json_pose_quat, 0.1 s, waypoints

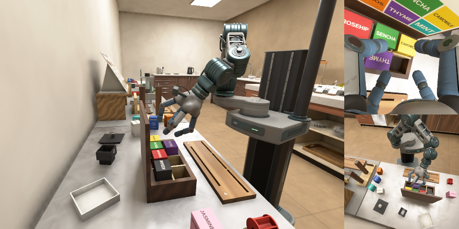R 574 -4 156, 46 -41 -78, -64 -77 3, 68, tips 0 -44 157, 42 0 157, 0 43 158, -43 0 157. Camera 870 507 376, -49 -82 -28, -86 51 2
{"arm": {"position": [0.574, -0.004, 0.156], "rotation": [0.124, 0.890, -0.317, 0.304], "gripper": 0.068, "thumb": [0.000, -0.044, 0.157], "index": [0.042, 0.000, 0.157], "middle": [0.000, 0.043, 0.158], "ring": [-0.043, 0.000, 0.157]}}

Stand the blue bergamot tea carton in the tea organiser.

{"arm": {"position": [0.533, -0.073, 0.146], "rotation": [0.184, 0.826, -0.445, 0.293], "thumb": [0.000, -0.043, 0.157], "index": [0.043, 0.000, 0.157]}}
